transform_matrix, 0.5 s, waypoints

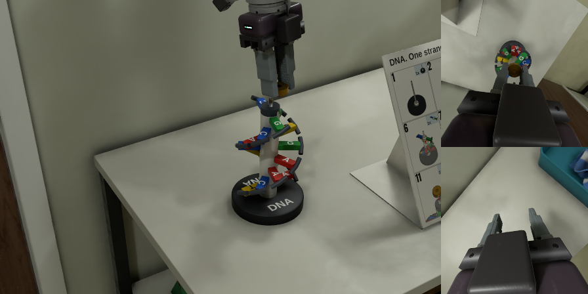R 276 -558 1005, 46 -37 -80, -63 -78 0, 60. L 284 403 1046, -17 -4 -98, -20 98 0, 28. Base. Camera -444 941 1522, 72 -42 -55, -52 -86 -1
right matrix: 0.626 -0.629 0.461 0.276 -0.505 -0.778 -0.375 -0.558 0.594 0.002 -0.804 1.005; gripper: 0.060
left matrix: -0.963 -0.205 -0.174 0.284 -0.201 0.979 -0.038 0.403 0.178 -0.002 -0.984 1.046; gripper: 0.028
base: 0.000 0.000 0.000

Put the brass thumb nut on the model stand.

right matrix: 0.626 -0.629 0.461 0.276 -0.505 -0.778 -0.374 -0.558 0.594 0.001 -0.805 1.005
left matrix: -0.963 -0.205 -0.174 0.297 -0.201 0.979 -0.038 0.405 0.178 -0.002 -0.984 1.042; gripper: 0.000
